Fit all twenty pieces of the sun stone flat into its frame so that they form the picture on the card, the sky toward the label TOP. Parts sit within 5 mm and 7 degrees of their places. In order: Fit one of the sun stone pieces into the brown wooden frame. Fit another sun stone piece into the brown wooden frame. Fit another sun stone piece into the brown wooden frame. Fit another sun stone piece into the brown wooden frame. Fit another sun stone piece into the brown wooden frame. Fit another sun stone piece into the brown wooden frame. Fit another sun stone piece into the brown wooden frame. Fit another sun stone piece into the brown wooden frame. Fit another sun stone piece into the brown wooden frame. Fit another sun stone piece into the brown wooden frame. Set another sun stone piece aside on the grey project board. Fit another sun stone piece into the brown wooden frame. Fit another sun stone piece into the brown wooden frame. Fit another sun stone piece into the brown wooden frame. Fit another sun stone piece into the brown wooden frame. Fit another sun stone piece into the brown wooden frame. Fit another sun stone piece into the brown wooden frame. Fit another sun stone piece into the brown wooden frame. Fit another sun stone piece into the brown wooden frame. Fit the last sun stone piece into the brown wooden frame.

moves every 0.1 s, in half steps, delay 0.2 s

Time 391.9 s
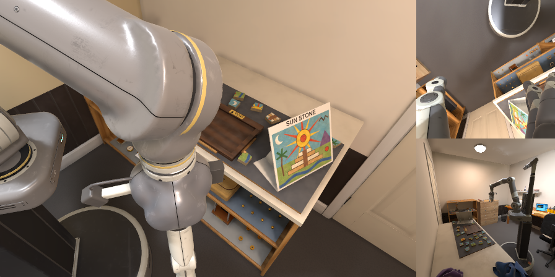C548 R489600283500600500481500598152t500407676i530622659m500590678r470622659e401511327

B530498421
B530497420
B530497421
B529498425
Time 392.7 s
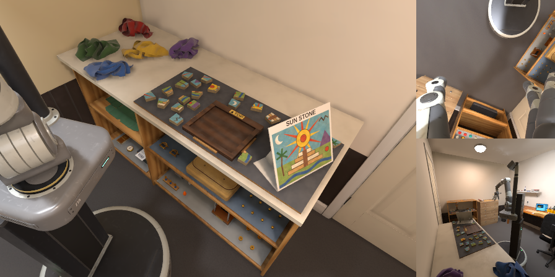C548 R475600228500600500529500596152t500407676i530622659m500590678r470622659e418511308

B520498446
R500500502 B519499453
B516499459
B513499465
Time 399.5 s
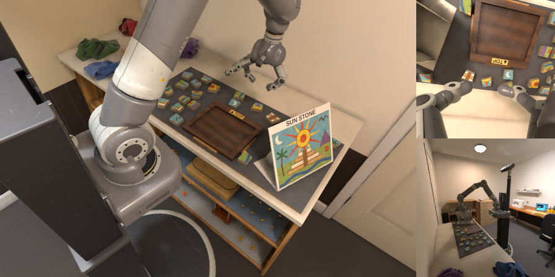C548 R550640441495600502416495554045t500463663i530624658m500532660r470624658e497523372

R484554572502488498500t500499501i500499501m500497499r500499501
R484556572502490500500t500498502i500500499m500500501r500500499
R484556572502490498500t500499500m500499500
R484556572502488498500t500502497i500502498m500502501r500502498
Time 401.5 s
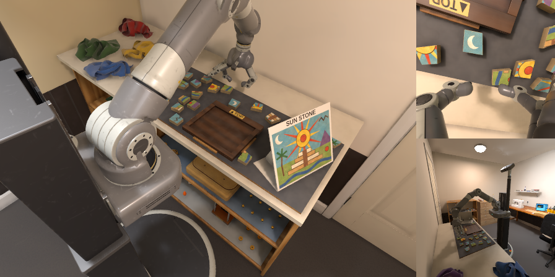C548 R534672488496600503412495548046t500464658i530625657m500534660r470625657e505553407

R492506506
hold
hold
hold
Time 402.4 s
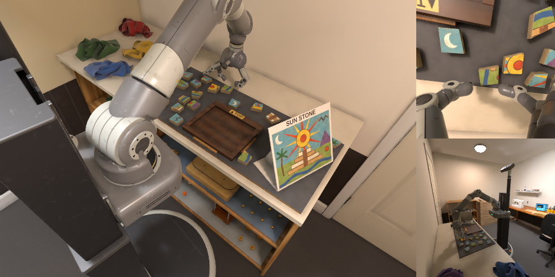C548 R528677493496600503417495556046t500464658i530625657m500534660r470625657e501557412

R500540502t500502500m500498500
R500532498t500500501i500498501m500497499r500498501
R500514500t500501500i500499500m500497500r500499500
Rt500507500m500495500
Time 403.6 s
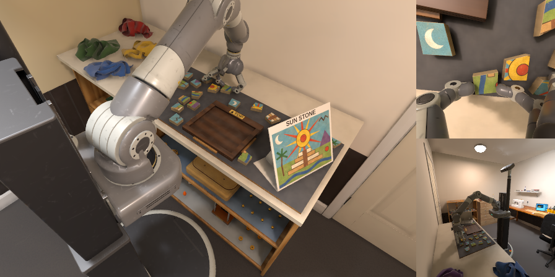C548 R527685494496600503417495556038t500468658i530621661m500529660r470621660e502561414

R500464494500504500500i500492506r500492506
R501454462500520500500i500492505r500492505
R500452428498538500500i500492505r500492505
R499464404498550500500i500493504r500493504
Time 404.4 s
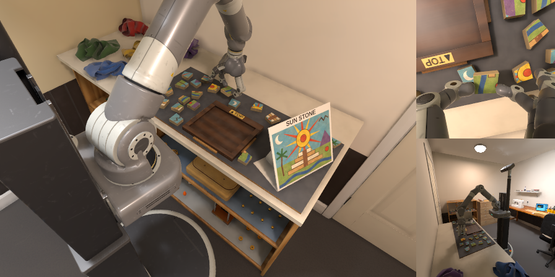C548 R527672471498600505448494585037t500468658i530602673m500529660r470602673e497541400

R499496394498558502500
R499498394498556502500
R499500394498556500500
R497502394498556500500
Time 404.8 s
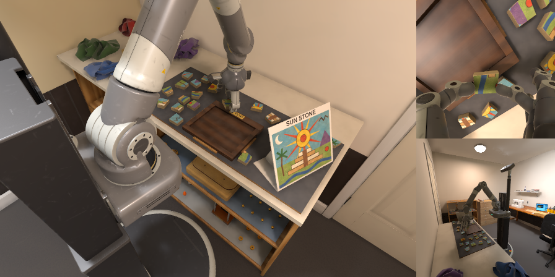C548 R526671447500600506491494599037t500468658i530595676m500529660r470595676e491529389

R497504394498556502500
R499506394500556502500
R501510396500554500500
R499512404498550500500
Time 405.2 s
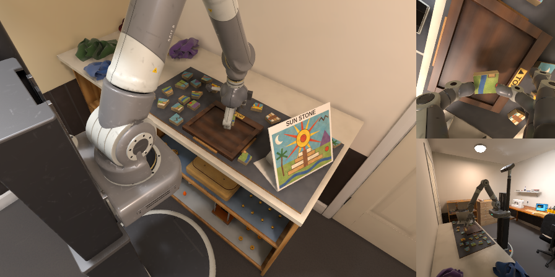C548 R526671423502600505535494594037t500468658i530595676m500529660r470595676e487521380

R498516416498544500500
R500518442498532500500
R499518466498518502500
R500512486
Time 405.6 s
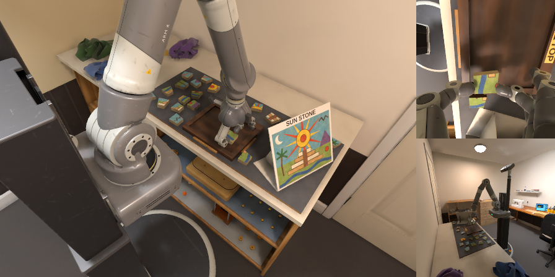C548 R525675403504600505566494575037t500468658i530595676m500529660r470595676e485518373

R500504496
hold
hold
R502512504
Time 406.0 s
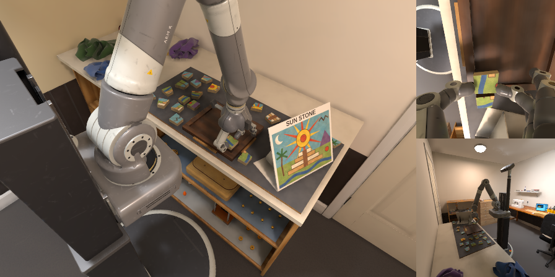C548 R525677400503600504570495571037t500468658i530595676m500529660r470595676e487519374

R504522506t500503499i500502499m500495498r500502499
R502520504i500504498r500504498
R500512500500500498500i500506497m500496499r500506497
R500508498t500502499i500507496r500507496
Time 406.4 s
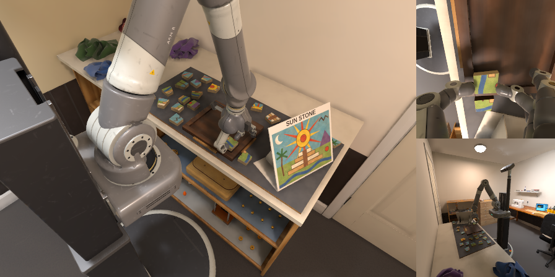C548 R525680401503600503570496572037t500468658i530596676m500529660r470596676e490521376

R500506496i500505498m500497499r500505498
R500504496t500501500i500499501m500499500r500499501
Rt500499500i500495503m500501500r500495503
Rt500497500m500502500r500497502
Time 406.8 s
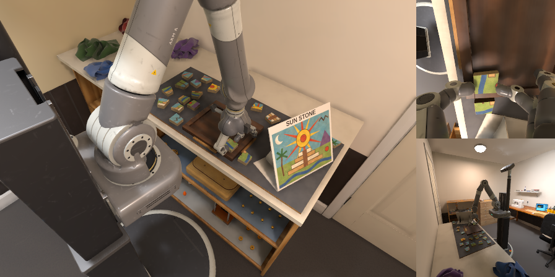C548 R526682400504600503570495572037t500468658i530603673m500529660r470603673e490521377

Ri500497501m500503500r500498501
R500500500t500497500
hold
Rr500498501
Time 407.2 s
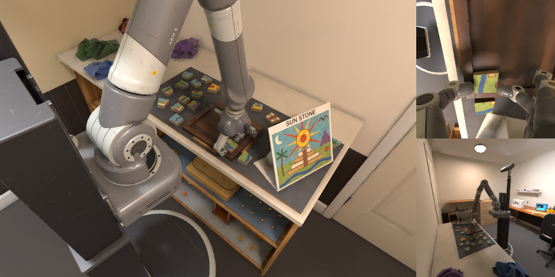C548 R525682400504600504570494572041t500466658i530597676m500531660r470601674e490521377

Rr500497501
R500498500
R500492500r500496501
R496482504t500501500r500496501
R485462524i500509495r500508496
R471446547i500517490r500519489
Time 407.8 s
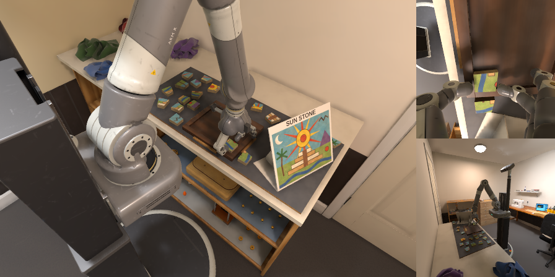C548 R525679400504600504570495572043t500465658i530597675m500532660r470596675e489520376

R454454571i500519488
R443470588i500517488r500516489
R441484598i500512491r500511492
R439492598i500508494r500509493
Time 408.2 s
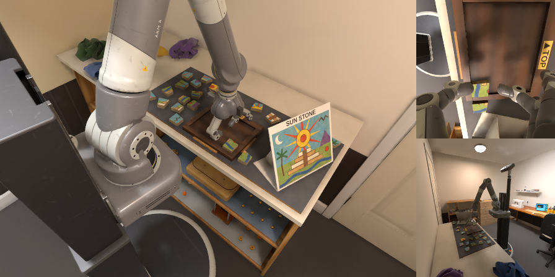C548 R518671412504600504570494571043t500466658i530614665m500532660r470613666e479516375

R439496596r500506495e465514545
R439500598i500502499e465518547
R437504598e469522549
R439508596e471524549
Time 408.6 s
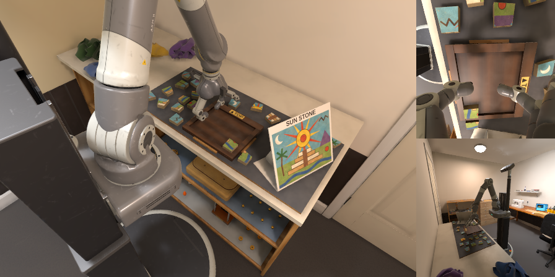C548 R505669435504600503570495571043t500466658i530624657m500532660r470623658e470518384

R445512588
R452516575i500501499
R467518551
R481520527
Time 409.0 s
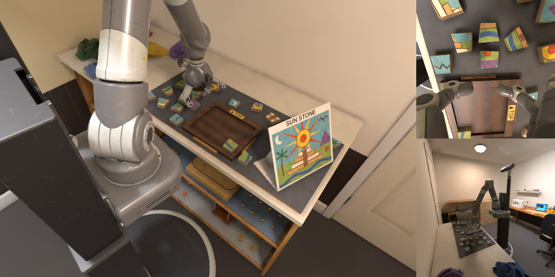C548 R491672457504600503570495571043t500466658i530624658m500532660r470624657e462526398

R494512510i500502498
hold
hold
R502500500
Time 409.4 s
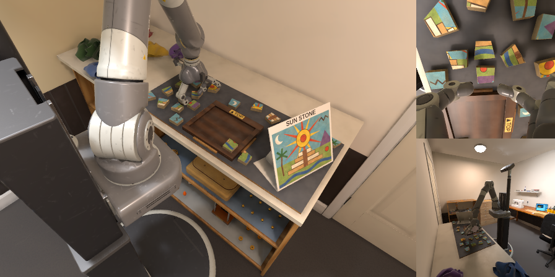C548 R488674461504600503570495572043t500466658i530623658m500532660r470624657e461528402

R502506500
R502538500
R502564500t500501500i500502498m500499500
R502552500t500503499i500501499m500496499r500499501
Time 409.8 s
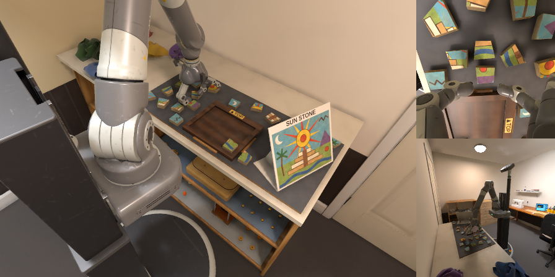C548 R488676461504600504570495572043t500466658i530623659m500532660r470624657e461528402

R500522498t500504500i500502498m500496500r500501500
Rt500506500m500495500
Rm500495500
Rm500501500
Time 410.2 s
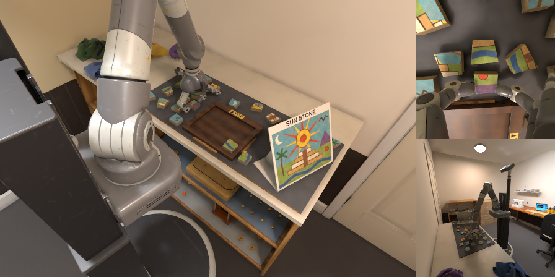C548 R489685461504600503570495572037t500468658i530622659m500529660r470625657e463534408

Rt500500499i500502498m500497499
R500502500t500501498i500499501m500494497r500498502
R500500502t500502498i500494505r500493506
R500494500i500493505m500494498r500492507
R500488500i500493506r500492507
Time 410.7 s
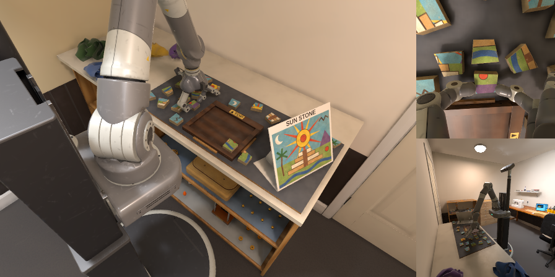C548 R488685461504600504570495572034t500469658i530620661m500527660r470621660e463534408

R500474500t500504499i500493505r500493505
R504462494500498500500i500492505r500494504
R523454473500478500500i500492505m500494498r500496503
R548452447500454502500i500493504r500499500
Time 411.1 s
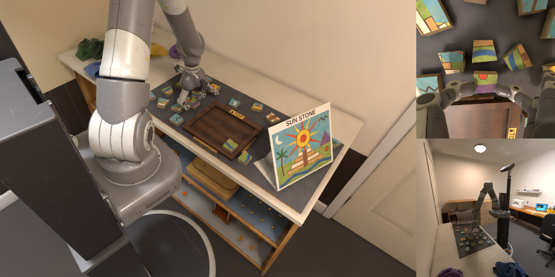C548 R489681461504600504569495572034t500470658i530612667m500527660r470611668e463532406

R564464432500440502500i500493504
R568480424500432500500
R568492424498432500500i500494503r500495503
R570496424498432500500r500493504
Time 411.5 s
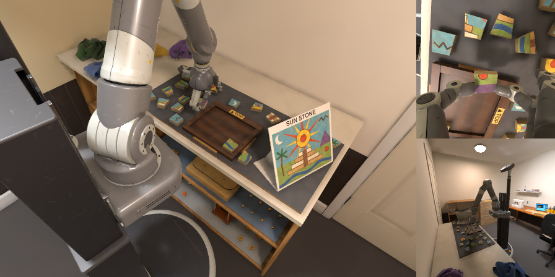C548 R501672447502600506532494595034t500470658i530602673m500527660r470607670e474523390

R570498424498432500500i500496502r500493504
R570500422500432500500
R570504424500432500500i500497501r500497501
R568508424498432500500
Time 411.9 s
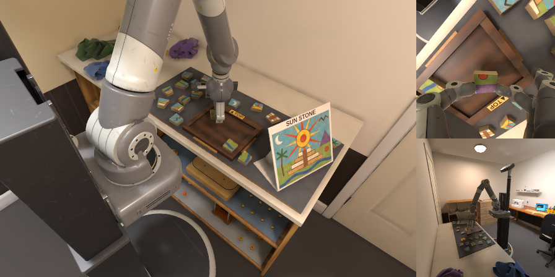C548 R514671431500600505486495599034t500470658i530598675m500527660r470601674e484521382

R562512432498438500500t500504498i500498501r500497501
R554516441500446500500r500496502
R537520459500462500500
R523520477500480500500
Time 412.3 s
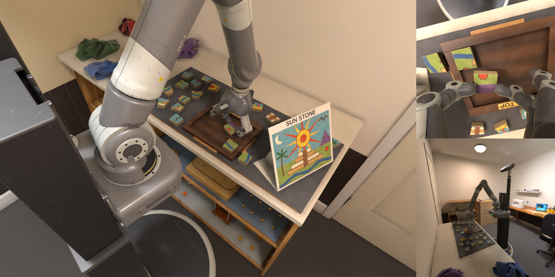C548 R528673415497600504440495580034t500470658i530595676m500527660r470598675e496521370

R510512490498492498500
hold
R498498500500500500500
hold
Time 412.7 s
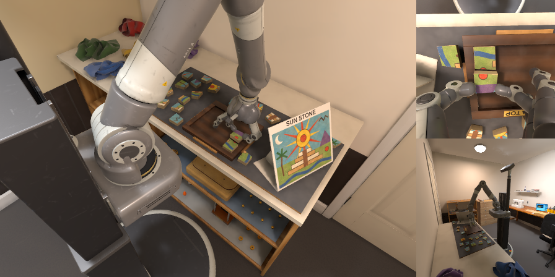C548 R533677411497600504429495570034t500470658i530595677m500527660r470595677e502524367

hold
R500500502
R500502504
R502514504
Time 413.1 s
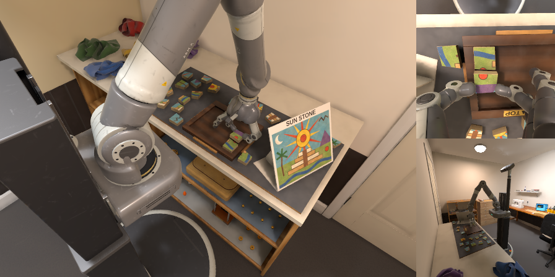C548 R533677411496600504429495570034t500470658i530595677m500527660r470595677e502524367

R500524502
R500524500
R500516498t500503499m500495499
R498508496t500501500m500498500
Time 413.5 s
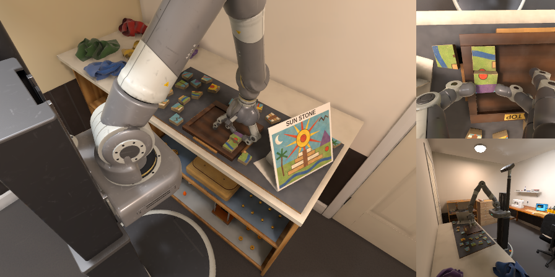C548 R533680411496600504429495570034t500470658i530595677m500527660r470595677e504526369

R498502494t500499500m500501500
Rt500498500m500503500
Rt500497500
Ri500510495m500503500r500510495
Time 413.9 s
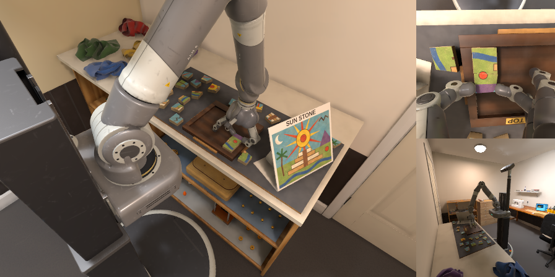C548 R533682410496600504429495570035t500469658i530595677m500528660r470595677e505527369

Ri500517491r500517491
R500500498i500517490r500522486
Ri500515490r500519487
R500498500i500511492
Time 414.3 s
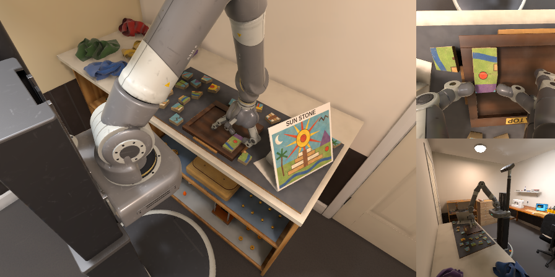C548 R533682410496600504429495570040t500467658i530607671m500531660r470607671e505527369

R500492500i500511491r500508493
R498482504500504500500t500497500m500503500
R487464524500522500500i500504496r500503497
R475450549500542500500i500505496r500505496
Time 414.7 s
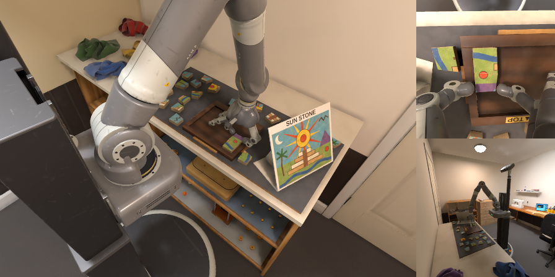C548 R533681410496600504429495570041t500467658i530621661m500531660r470621660e505526369

R464456569500558500500e439480536
R460470579498568500500e443492548
R460480585500572500500i500501499r500501499e451500551
R458488585500572500500
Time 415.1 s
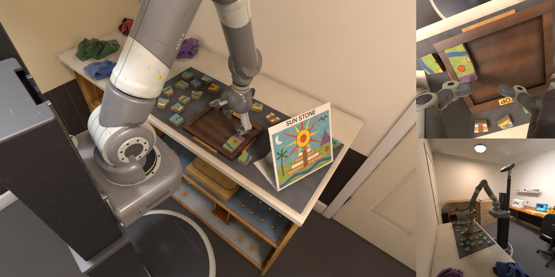C548 R527671422498600505459495591046t500464658i530624658m500534660r470624657e495522373

R458490585500574500500
R458492585500574500500
R458494585502572500500
R458496585502572500500
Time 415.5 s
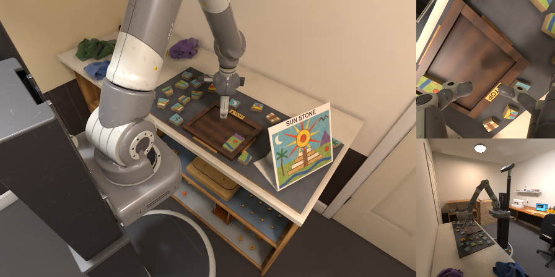C548 R518668441501600504515495599046t500464658i530625657m500534660r470625657e484522385

R458498585500572500500
R458500585500572500500
R458502585502572500500
R458502585502574498500
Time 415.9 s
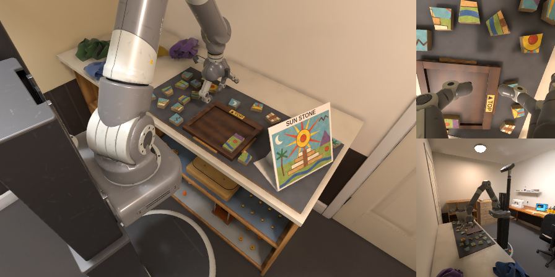C548 R507668463503600503571496570046t500464658i530625657m500534660r470625657e471529400

R458502585500574498500
R458504585500572500500
R458508585502572500500
R460510583502570500500
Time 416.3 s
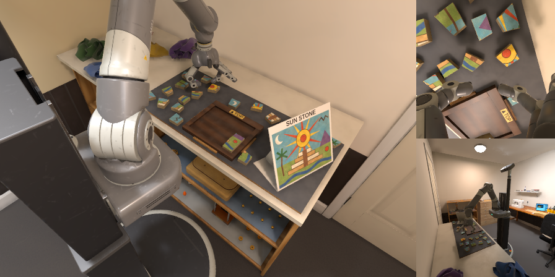C548 R499668480505600500596495526046t500464658i530625657m500534660r470625657e462535410

R462512577502566498500
R468514567502558498500
R477516547502540500500
R487516528502522500500
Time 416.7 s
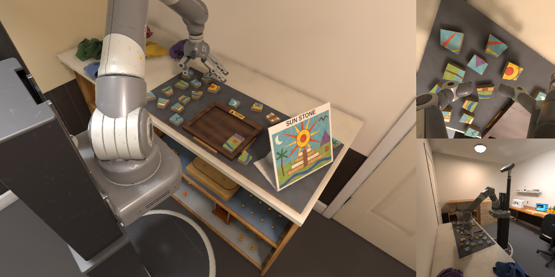C548 R491671498505600498596495474046t500464658i530625657m500534660r470625657e452549421

R496510512502510500500
hold
hold
R500500498
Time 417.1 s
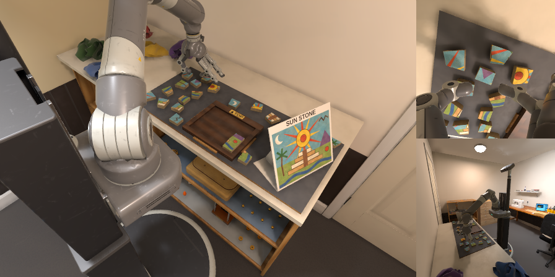C548 R488673503505600498591495458046t500464658i530625657m500534660r470625657e450556426

R500502500500506500500
R502510502500536500500
R506518502500566500500
R506520502500570500500
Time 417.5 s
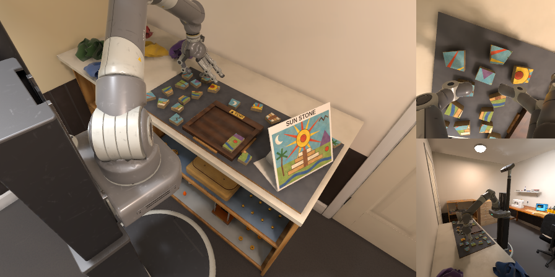C548 R488674503505600498588495453046t500464658i530625657m500534660r470625657e449556426

R506522502500556500500
R502532502500532500500
R502542500t500502500m500497500
R500534500t500500501i500499501m500497499r500499501
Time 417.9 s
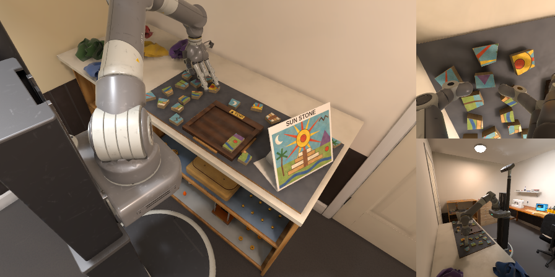C548 R489679504503600496557495418046t500464658i530625657m500534660r470625657e447563429

R500514500t500502500i500500499m500496500r500500499
R500504500t500503500i500500499m500495500r500500499
Ri500501499m500495500r500501499
Rt500507500m500495500
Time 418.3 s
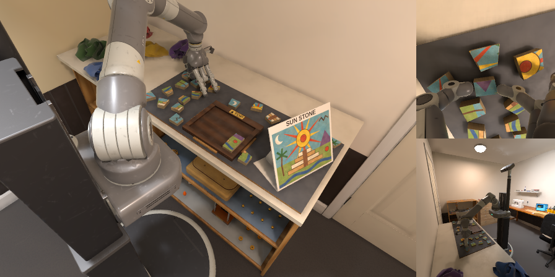C548 R489684504503600496556495417042t500465658i530623658m500531660r470624658e447567431

R500502498500500500500m500495500
Rt500502499i500498502m500498499r500498502
Rt500502498i500493506m500494497r500493506
Ri500493506r500493506
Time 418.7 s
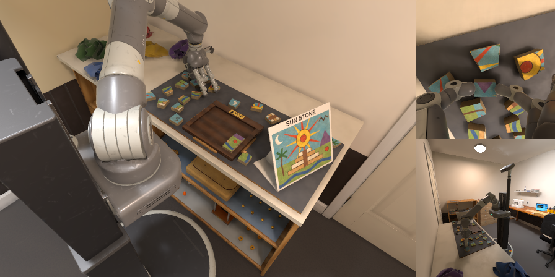C548 R489684504503600497556496417035t500469658i530625656m500527661r470625656e447566431

R500500498t500504499i500492506m500493497r500492506
R500494498i500492506r500492506
R500488500i500492506r500492506
R500474500i500492505r500492505
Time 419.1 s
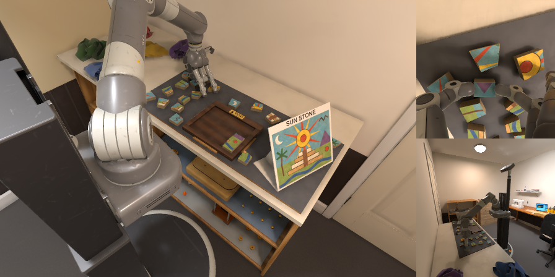C548 R489685504503600496556495417035t500468658i530617663m500527660r470617663e447566431

R502462496500494500500i500492505r500492505
R515456472500470500500i500492505r500492505
R530456447500442500500i500492505r500492505
R538466433500428500500i500492505r500492505
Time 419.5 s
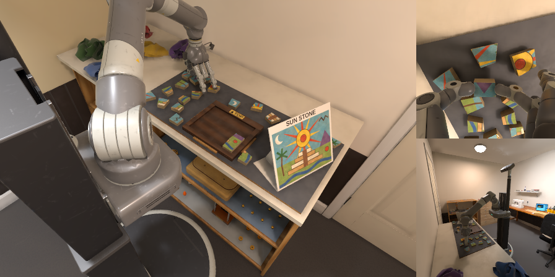C548 R490678503503600497560495420035t500468658i530607670m500527660r470607670e447563429

R540480429498422500500i500493504r500493504
R540490429498420500500
R540492429498420500500
R540492427498422500500
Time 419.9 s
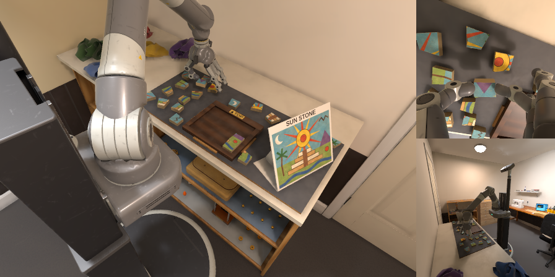C548 R498672488505600499594495465035t500468658i530598675m500527660r470599675e453547420

R538494429498422500500
R538496429500420500500
R540496427500420500500
R542496427498422500500
